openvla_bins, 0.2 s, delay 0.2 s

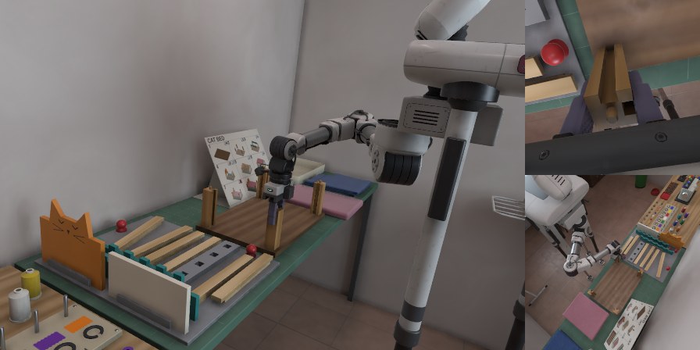R 39 135 1171, -10 96 27, 49 -19 85, 36. Base. Camera 1318, 10 -96 -27

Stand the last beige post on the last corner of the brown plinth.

128 128 128 128 128 128 124 128 128 128
